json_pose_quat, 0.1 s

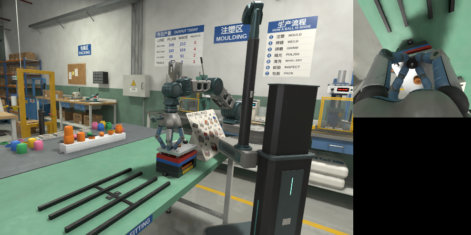R -28 539 940, 0 0 -100, 95 -32 0, 31, tips 0 -24 156, 24 0 156, 0 25 157, -26 0 157. Base. Camera -894 745 1207, 95 -26 -15, -26 -97 5
{"arm": {"position": [-0.028, 0.539, 0.940], "rotation": [0.000, 0.812, 0.584, 0.001], "gripper": 0.031, "thumb": [0.000, -0.024, 0.156], "index": [0.024, 0.000, 0.156], "middle": [0.000, 0.025, 0.157], "ring": [-0.026, 0.000, 0.157]}, "base": [0.000, 0.000, 0.000]}

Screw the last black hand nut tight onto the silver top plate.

{"arm": {"position": [-0.027, 0.538, 0.940], "rotation": [0.003, 0.639, 0.769, 0.004], "gripper": 0.042, "thumb": [0.000, -0.031, 0.157], "index": [0.030, 0.000, 0.157], "middle": [0.000, 0.031, 0.157], "ring": [-0.030, 0.000, 0.157]}}
